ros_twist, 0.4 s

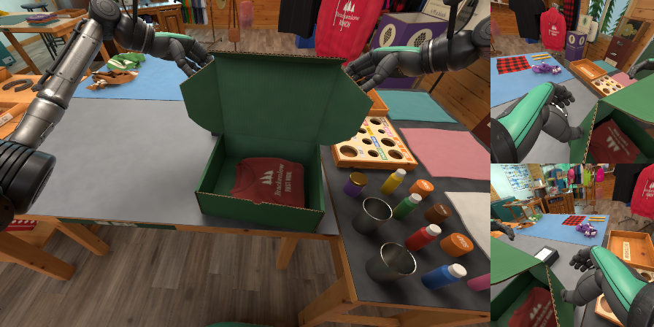R 609 -180 277, -10 70 -71, 99 14 0, 54, tips 15 12 124, 21 81 126, 4 81 126, -12 82 122, -27 84 109. L 641 158 282, -22 -67 -71, -95 32 0, 54, tips 15 -12 124, 21 -81 125, 4 -81 125, -12 -82 122, -27 -84 109. Base. Head 6 40. Camera 134 8 505, 68 7 -73, 10 -100 -1

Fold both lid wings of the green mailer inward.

right_twist: {linear: {x: -0.020, y: 0.045, z: 0.000}, angular: {x: -0.01, y: 0.00, z: 0.17}}
right_gripper: {position: 0.054}
right_thumb: {thumb_x: 0.000, thumb_y: 0.000, thumb_z: 0.000}
right_index: {index_x: 0.000, index_y: 0.000, index_z: 0.000}
right_middle: {middle_x: 0.000, middle_y: 0.000, middle_z: 0.000}
right_ring: {ring_x: 0.000, ring_y: 0.000, ring_z: 0.000}
right_little: {little_x: 0.000, little_y: 0.000, little_z: 0.000}
left_twist: {linear: {x: -0.028, y: -0.040, z: -0.002}, angular: {x: 0.01, y: 0.00, z: -0.14}}
left_gripper: {position: 0.054}
left_thumb: {thumb_x: 0.000, thumb_y: 0.000, thumb_z: 0.000}
left_index: {index_x: 0.000, index_y: 0.000, index_z: 0.000}
left_middle: {middle_x: 0.000, middle_y: 0.000, middle_z: 0.000}
left_ring: {ring_x: 0.000, ring_y: 0.000, ring_z: 0.000}
left_little: {little_x: 0.000, little_y: 0.000, little_z: 0.000}
cmd_vel: {linear: {x: 0.000, y: 0.000}, angular: {z: 0.000}}
head: {pan: 0.00, tilt: 0.00}
